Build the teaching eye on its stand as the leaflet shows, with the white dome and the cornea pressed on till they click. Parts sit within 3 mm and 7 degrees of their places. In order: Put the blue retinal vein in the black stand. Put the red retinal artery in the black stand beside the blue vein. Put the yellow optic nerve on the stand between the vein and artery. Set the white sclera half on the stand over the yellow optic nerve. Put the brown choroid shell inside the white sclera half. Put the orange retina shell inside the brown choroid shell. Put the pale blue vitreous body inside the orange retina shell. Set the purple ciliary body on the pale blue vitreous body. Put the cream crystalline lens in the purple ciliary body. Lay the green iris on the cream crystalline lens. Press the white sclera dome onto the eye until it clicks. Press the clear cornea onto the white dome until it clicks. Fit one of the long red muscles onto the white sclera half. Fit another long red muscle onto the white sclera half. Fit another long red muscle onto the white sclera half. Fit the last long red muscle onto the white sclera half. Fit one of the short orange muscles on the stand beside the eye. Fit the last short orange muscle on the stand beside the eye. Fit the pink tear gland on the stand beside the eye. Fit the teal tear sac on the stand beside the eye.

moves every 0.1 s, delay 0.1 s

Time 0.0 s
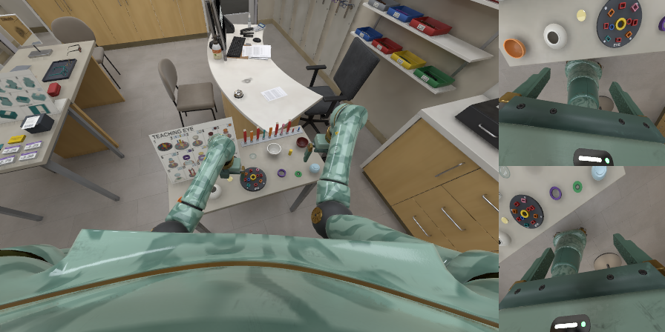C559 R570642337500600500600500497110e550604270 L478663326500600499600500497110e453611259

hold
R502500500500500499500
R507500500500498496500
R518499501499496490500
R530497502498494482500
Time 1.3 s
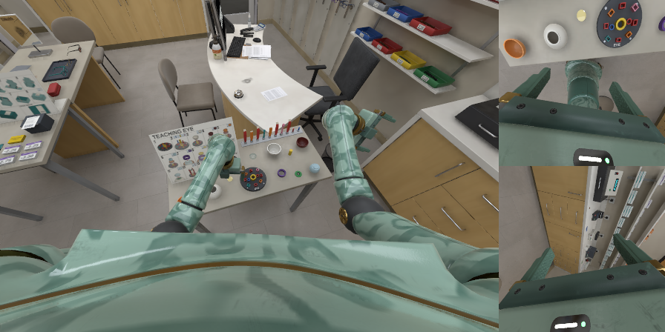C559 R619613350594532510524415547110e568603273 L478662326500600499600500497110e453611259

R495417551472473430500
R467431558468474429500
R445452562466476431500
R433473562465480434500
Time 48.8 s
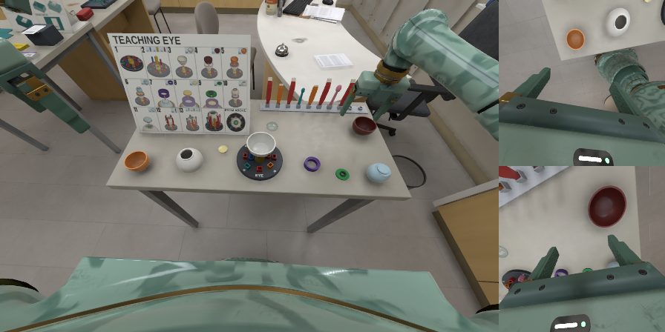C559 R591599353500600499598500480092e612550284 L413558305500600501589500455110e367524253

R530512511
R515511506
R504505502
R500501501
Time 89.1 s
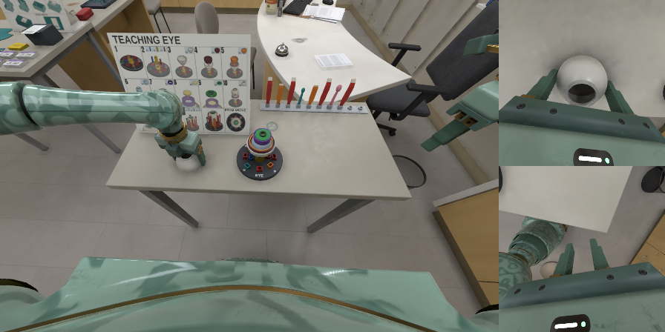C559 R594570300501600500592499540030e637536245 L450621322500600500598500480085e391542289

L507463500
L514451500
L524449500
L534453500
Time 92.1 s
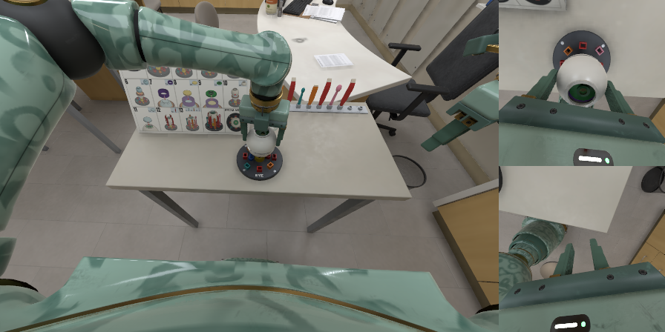C559 R594570300501600500592499540030e637536245 L509596324500600500598500480085e441526306

L500500499
L500502499
L499503500
L499502500
L500502500
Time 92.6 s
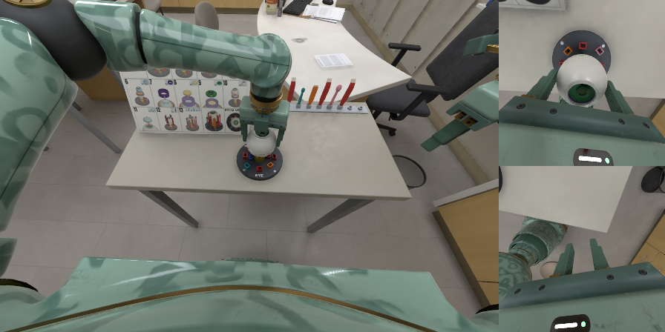C559 R594570300501600500592499540030e637536245 L509597324500600500598500480085e441526306

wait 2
L500504500
L500506500
L499509500
L499511500
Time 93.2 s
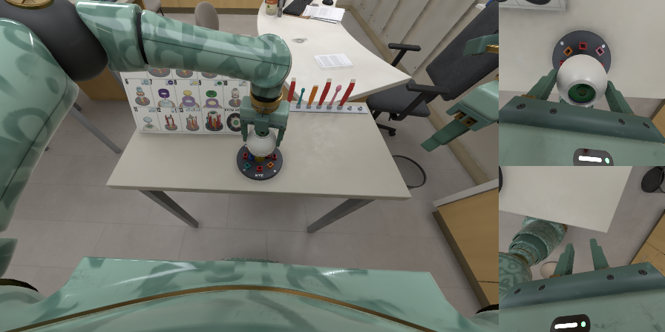C559 R594570300501600500592499540030e637536246 L510597325500600500598500480085e441527307

L500512500
L500512500500500500500
hold
hold
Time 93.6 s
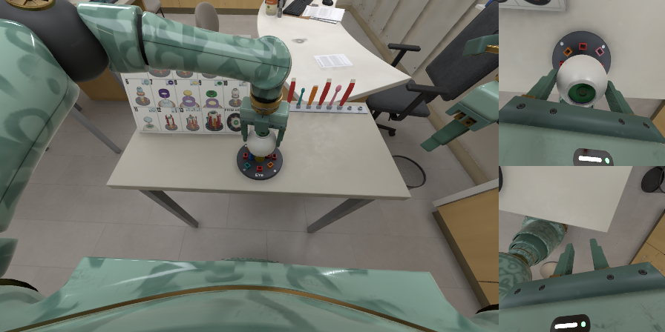C559 R594570300501600500592499540030e637536246 L510598325500600501598500480085e441527307

hold
R500500501
L499509500
L499507500
L499504500
L499503499
L500502499
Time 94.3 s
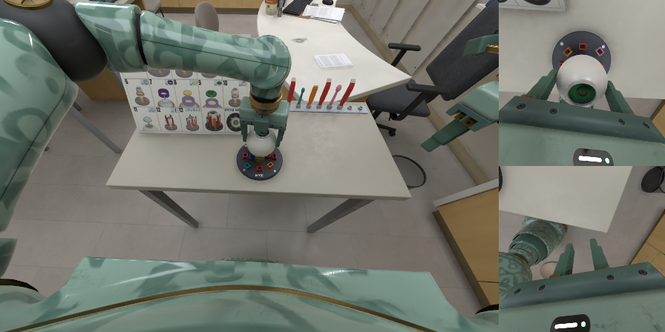C559 R594570300501600500592499540030e637536246 L509598324501600501598500480085e441527306

L500501499
hold
hold
L499501500500500500511
hold
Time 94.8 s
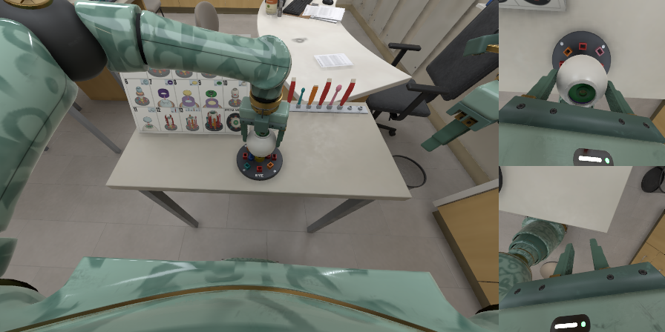C559 R594570300501600500592499540030e637536245 L509598324500600501598500480087e441526306

hold
L500500499
R499497500 L500494499
R497493502 L500484499
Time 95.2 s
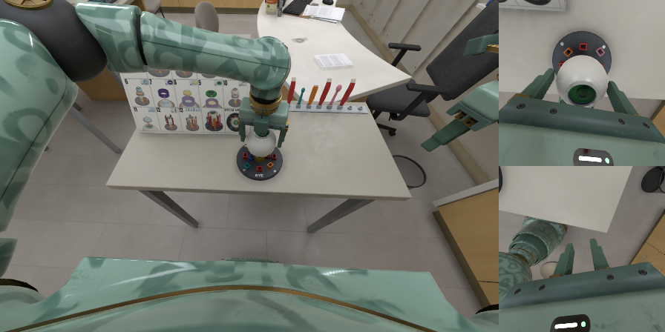C559 R594570300501600500592499540030e637536245 L509598324500600501598500480096e441527306

R489494509500501500500 L497474499
R478502518 L493468499
R469511527500501500500e485508539 L480469497499501500500
R463519532500501500500 L462475493499503500500
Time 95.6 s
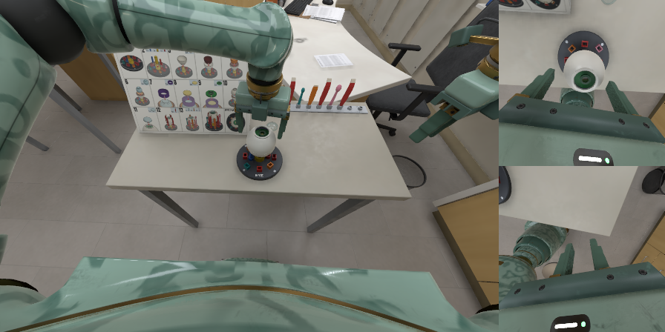C559 R587570306501600500592499539030e634535252 L507586324500600501598500479096e439520305

R460523535500501500500 L449481489499504500500
R458524536500502500500 L442486487499505501500
R458524536501502501500 L439489487499505501500
R459524536 L438489487499505500500
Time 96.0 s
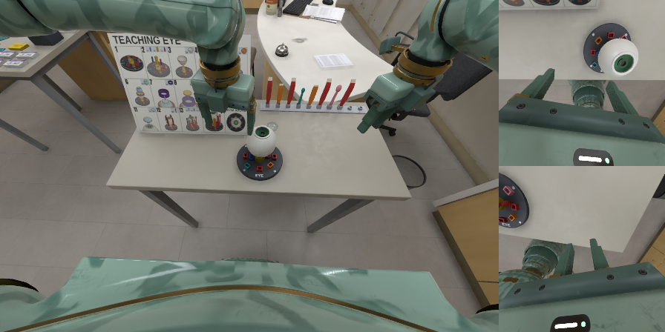C559 R572578319501600499593499537030e624541272 L488579320501600501597500474096e419515300

R459524536501501500528 L438489487499505500500
R459524536501502500500e458520533 L438489487499505501500
R459524536 L438490487499505501500
R459524536501501501500 L438490487499504501500
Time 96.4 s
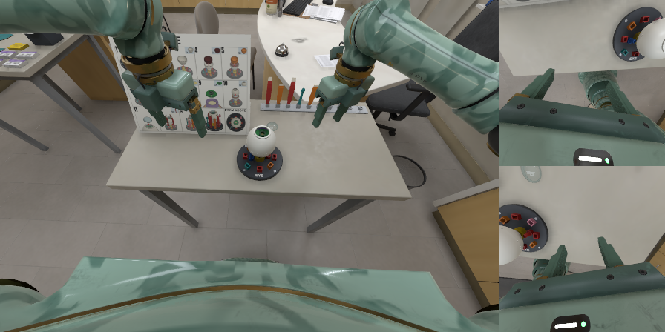C559 R552590336501600499594500535058e607548288 L458574314501600500594499466096e394515288

R459524535501501500500 L438489487500504501500
R459524535501502500500 L438489487500505501500
R461525535 L439491487499505501500
R462526535502501500500 L441493488499505501500
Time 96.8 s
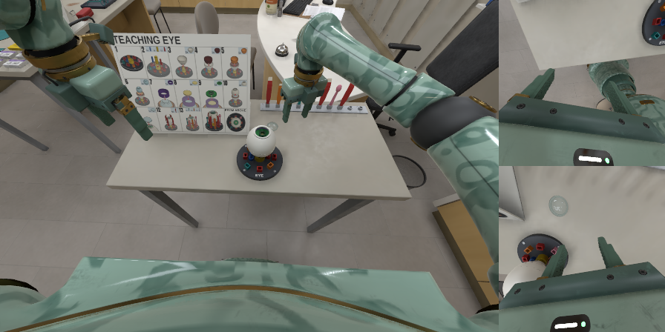C559 R534601352501600498594500533058e585554298 L432569309501600501592500460096e375520268

R470525528502501500500 L452497490499504501500
R481521517 L468504493
R492515508 L483507496499501501500
R498507503
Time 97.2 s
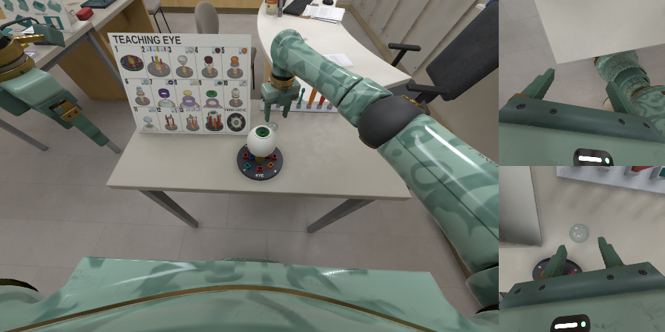C559 R523610361501600499595499532058e563556301 L414569305501600500590499456096e367527253

R500501501
hold
hold
R499510501
R498520501500500501500
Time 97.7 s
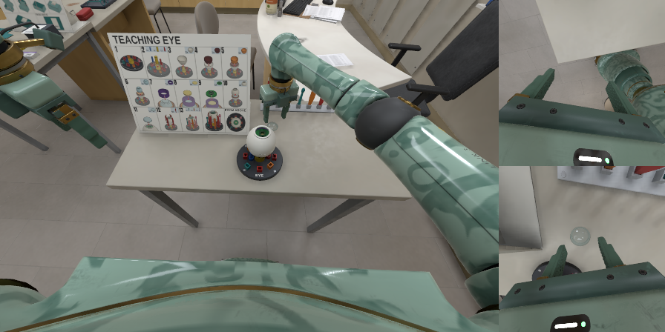C559 R522611362501600500595499532058e562557301 L413570305500600499589500455096e366528252

R498523500
R500519500
R500511500500500500500
R500504499500500500460
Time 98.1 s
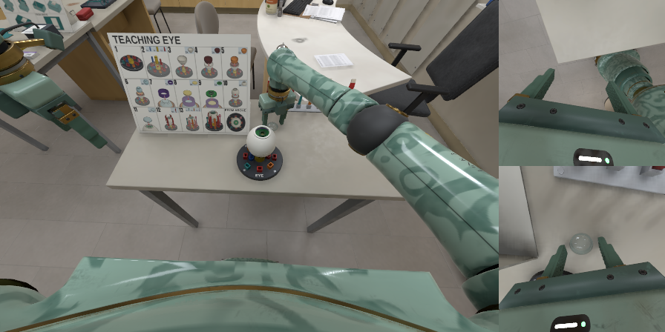C559 R522620362500600500595500532058e559560300 L413570305500600499589500455096e366528252

R501500500500500500460
R501499500500500500460
R500499500500500500490
R500497499500500500490
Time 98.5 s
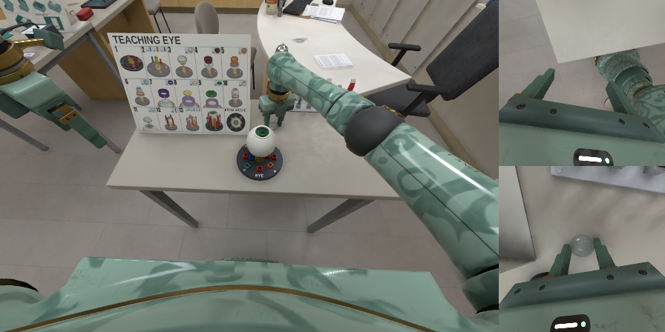C559 R522621362500600500595500532042e558560300 L413570305500600499589500455096e366528252

R500489499500500500490
R500478499
R499462497
R497449494
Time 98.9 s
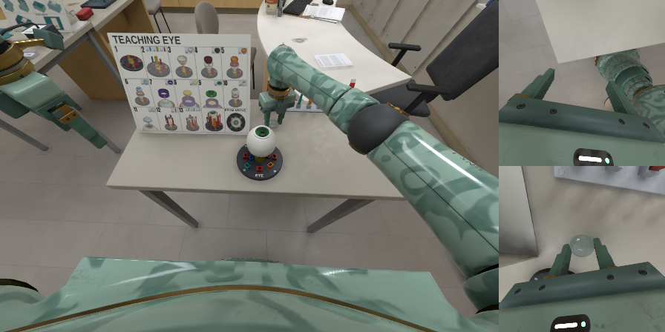C559 R522617362500600500595500532042e559559300 L413570305500600499589500455096e366528252

R495444487
R493444479
R490450469
R486460459
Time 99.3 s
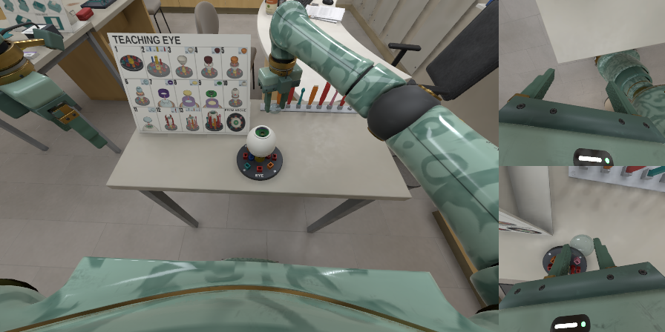C559 R520597358500600500595500532042e566551302 L413570305500600499589500455096e366528252

R483472451
R481482446499500500500
R482490448
R485497454
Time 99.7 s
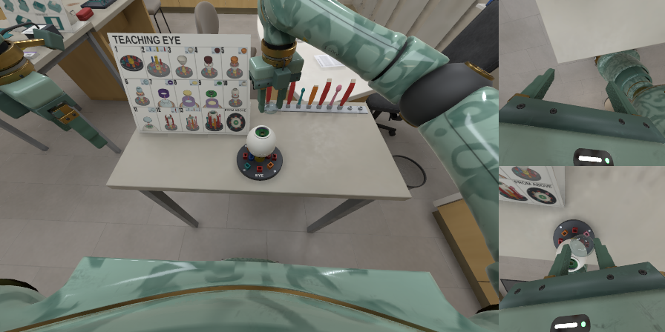C559 R513581337500600501595500532042e575543302 L413570305500600499589500455096e366528252

R490504470
R495509485
R498507494499500500500
R500503498
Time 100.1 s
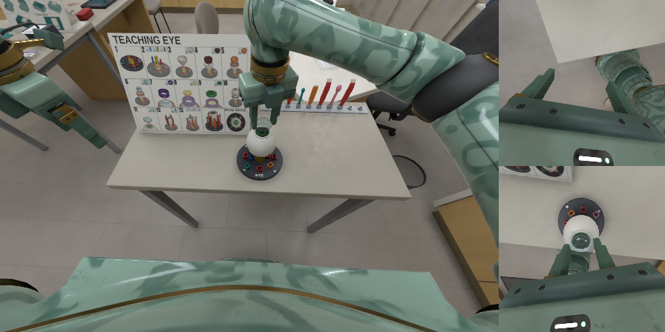C559 R509582324500600500595500532042e577541302 L413570305500600499589500455096e366528252

hold
hold
R500503500
R499507500
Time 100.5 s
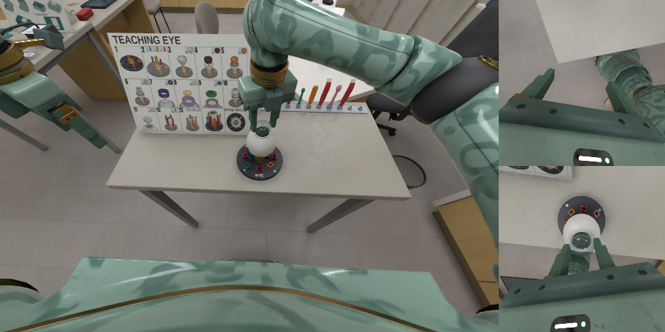C559 R509583324500600500595500532042e577542302 L413570305500600499589500455096e366528252

R499509499
R500509499
R500506500
hold
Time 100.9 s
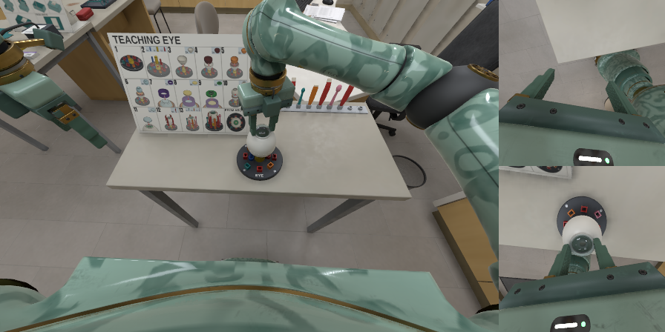C559 R508587324500600500595500532042e576544302 L413570305500600499589500455096e366528252

L500500500
hold
R501502499
R501504499
R500507500e499509499
R500509500
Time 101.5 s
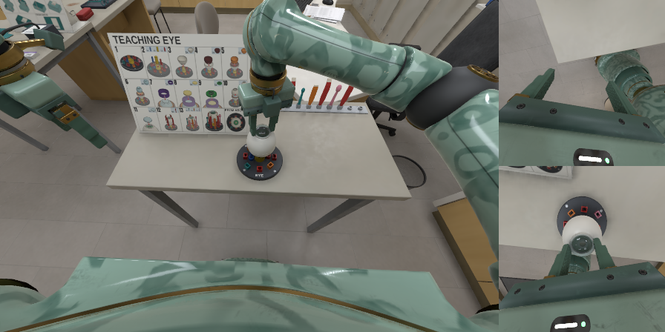C559 R509587324500600500595500532042e577545302 L413570305500600499589500455096e366528252

R501511499
R501512499
hold
R500513500
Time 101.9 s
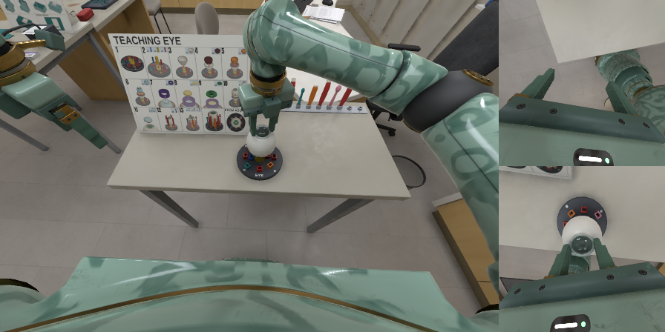C559 R508587324500600501595500532042e577546302 L413570305500600499589500455096e366528252

hold
hold
R501512499
R501510499
R500507499
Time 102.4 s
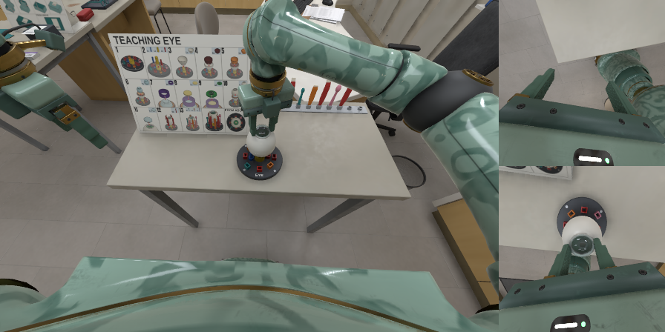C559 R508587324500600501595500532042e576546302 L413570305500600499589500455096e366528252

R500505499
R500503499
R500502499
R500501499
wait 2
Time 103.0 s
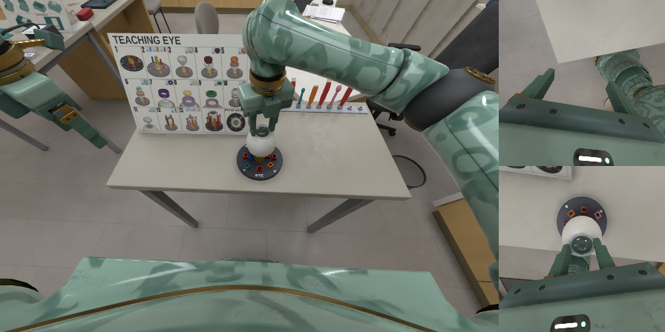C559 R508587324500600500595500532042e576545302 L413570305500600499589500455096e366528252

R500501499499500500512
hold
hold
hold
R500494500
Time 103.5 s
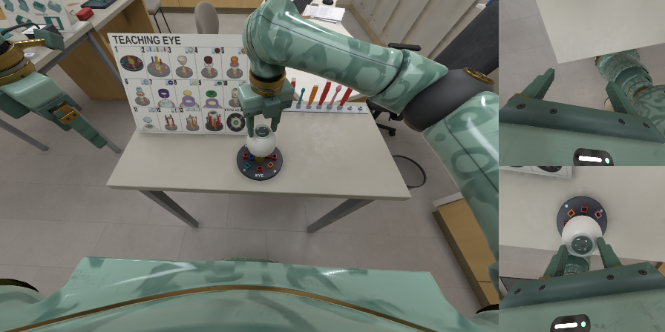C559 R508588324500600499595500532054e576545301 L413570305500600499589500455096e366528252

R500486500
R507482500500501500500
R519483501500504500500
R535488504500507500500e529494493
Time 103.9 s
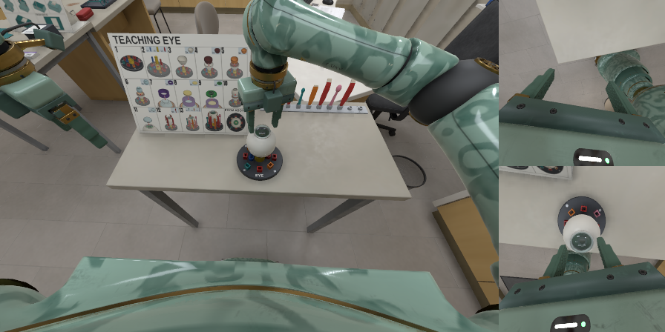C559 R510583324500600499595500531054e577541302 L413570305500600499589500455096e366528252

R550494506500510500500e541499487
R560498507500513500500e547500482
R563499507500514500500e547500478
R563500507500513500500e543502476
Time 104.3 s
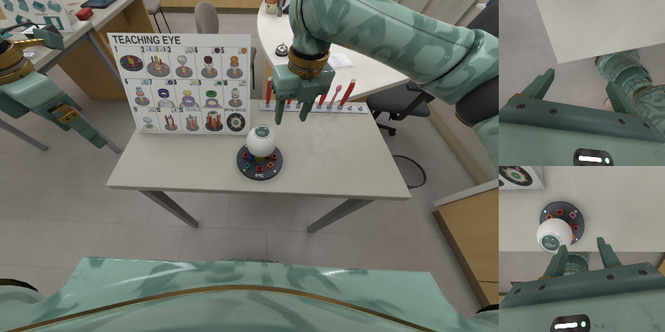C559 R529579327500600500598500517054e594539296 L413570305500600499589500455096e366528252

R563500508500513499500e539501474
R563501508500513499475e534501474
R563501508500514499500e531501474
R563500507500514499500e528501474
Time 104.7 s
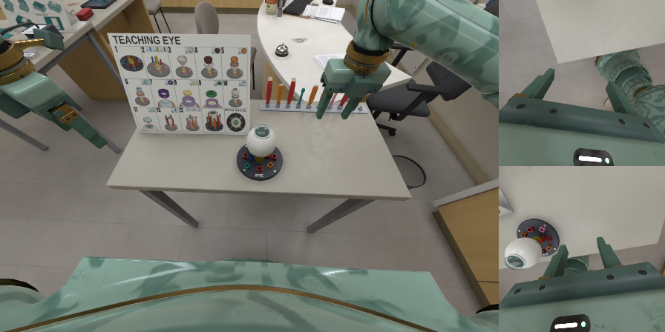C559 R556580331500600500600500497053e611540285 L413570305500600499589500455096e366528252

R563499507500513500500e524501475
R563500507500513500500
R563500507500513499500
R561501508500513499500
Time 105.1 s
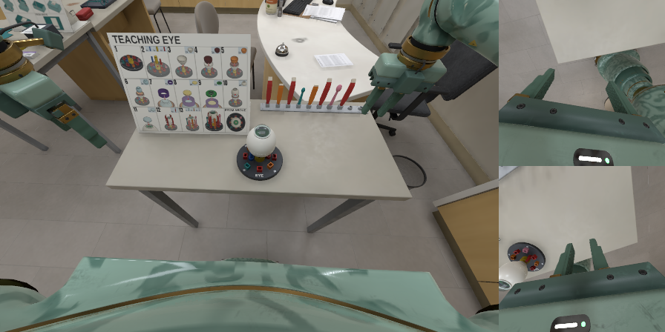C559 R584579334500600500597500477029e622541274 L413569305500600499589500455096e366528252

R559502508500513499500
R549506506500511499500
R533510503501507499500
R517509502501503499500
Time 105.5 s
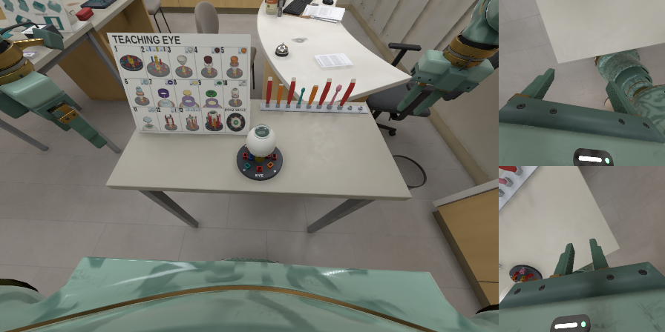C559 R609581337500600499591500459029e626541269 L413570305500600499589500455096e366528252

R506505501
hold
R499499500500500500500
R499499500
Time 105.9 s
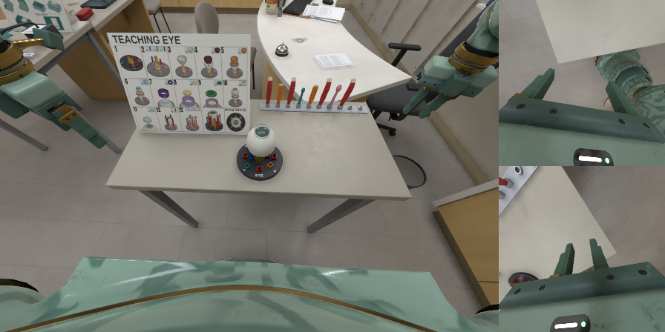C559 R613584338501600500590499457029e627542268 L413570305500600499589500455096e366528252

hold
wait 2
R499500499
hold
R499499500
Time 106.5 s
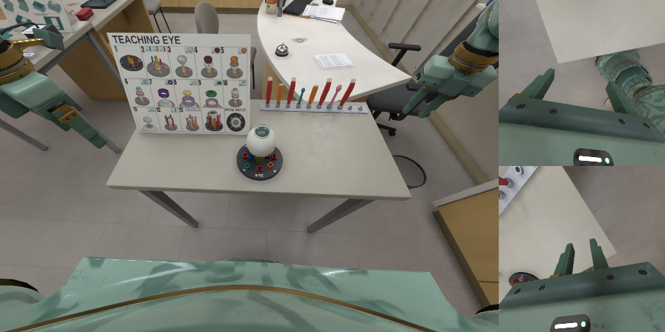C559 R613583338501600500590499457029e627542268 L413570305500600499589500455096e366528252

hold
hold
B500499501
B501494508
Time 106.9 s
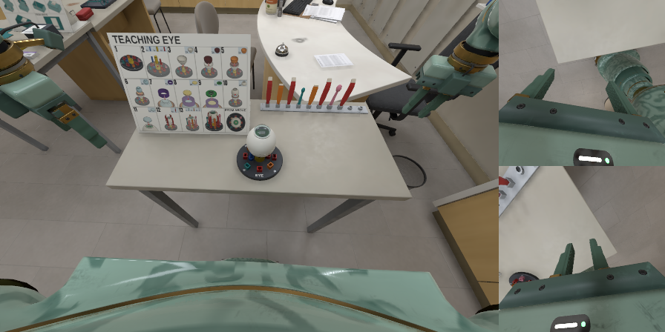C559 R613583338501600500590499457029e626542268 L413570305500600499589500455096e366528252

B503483523
B505471539
B507461552
B509454562
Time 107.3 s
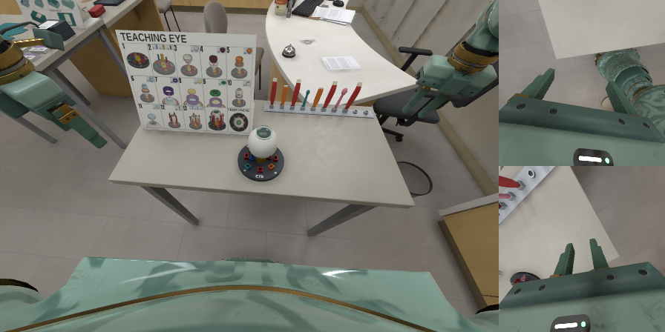C559 R613583338501600500590499457029e627542268 L413570305500600499589499455096e367528252

B511450568
B511449569
B510451566
R500500499 B509456559
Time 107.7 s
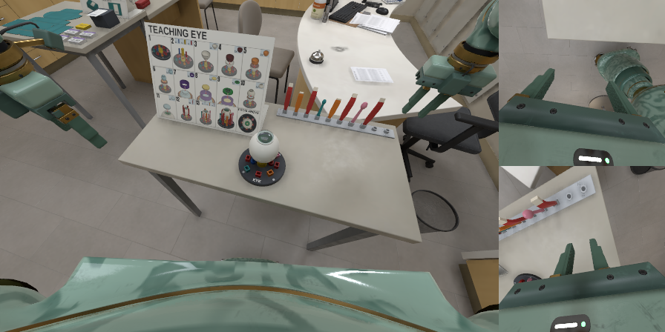C559 R613583338500600500590499457029e626542268 L413570305500600499589500455096e366528252

B507465548
B504475534
B502487518
hold
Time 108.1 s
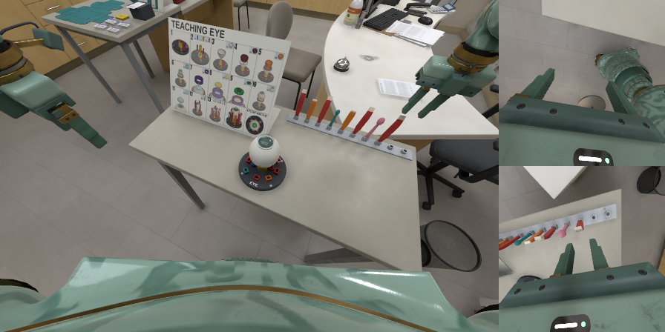C559 R613584338500600500590499457029e626542268 L413569305500600499589500455096e366528251

hold
hold
hold
R501501499
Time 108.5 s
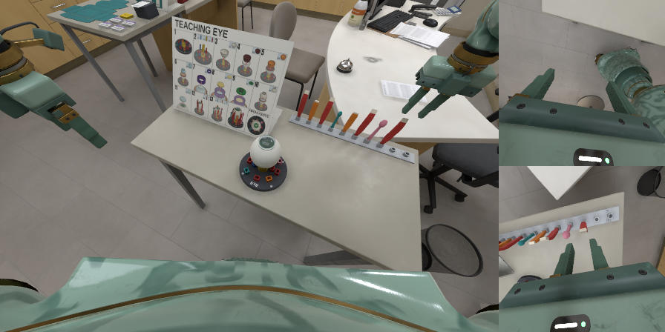C559 R613583338501600500590499457029e627542268 L413570305500600499589500455096e367528252

R502509498
R504520497500501501500
R504531498
R502537499
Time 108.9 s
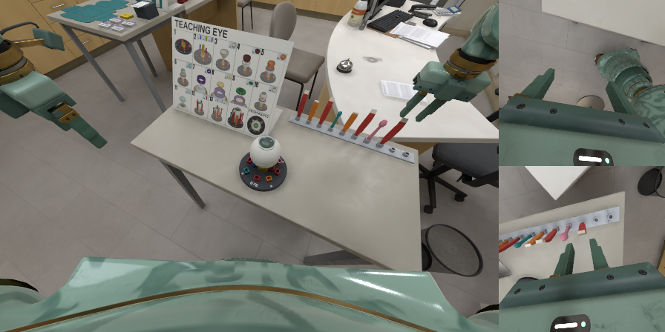C559 R614588338500600500590500457029e627544267 L413570305500600499589500455096e366528252

R500533500
R500524500
R500512499
R500503499500500499471
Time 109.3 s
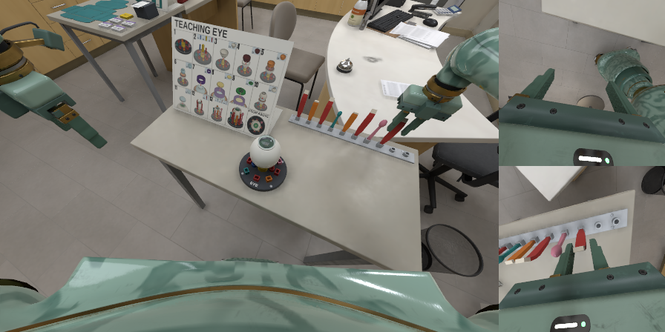C559 R614602338499600500590500456029e627550266 L413570305500600499589500455096e366528252

hold
hold
hold
R500498499
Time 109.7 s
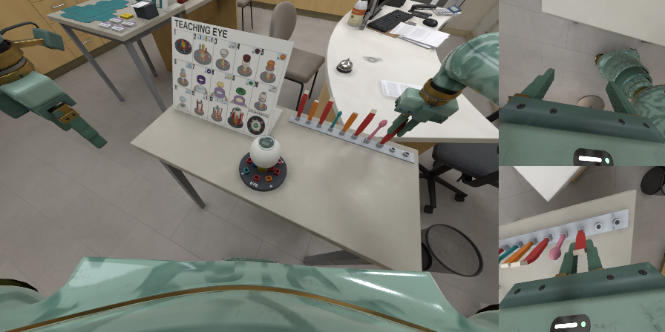C559 R614603337500600499590499456017e627550266 L413570305500600499589500455096e366528252

R500491499
R500483499
R498480496
R495480492
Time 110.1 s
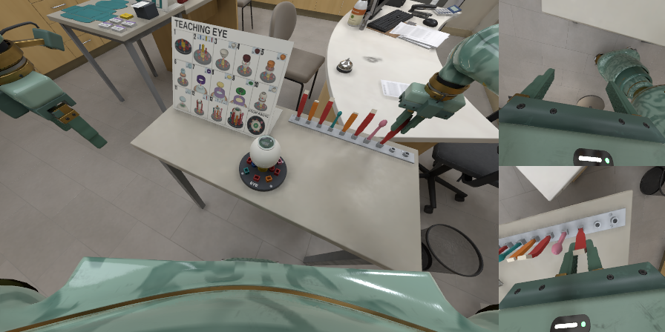C559 R614598337500600500590500456017e627549266 L413570305500600499589500455096e366528252

R489486483500497501500
R481492476500492501500
R470496480500480500500
R460497488500467500500
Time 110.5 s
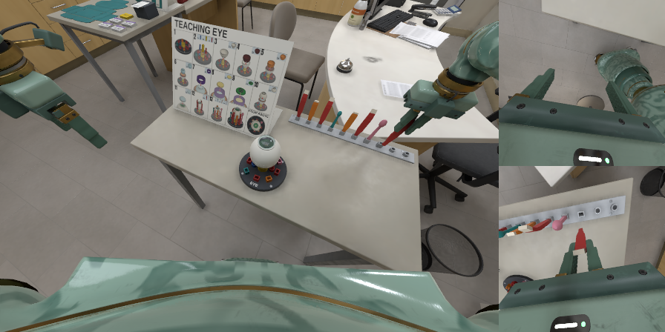C559 R608593330500600500594500465017e630546261 L413570305500600499589500455096e366528252

R454498496499458500500
R453498500500455500500
R453498501500454500500
R453498501500454500500
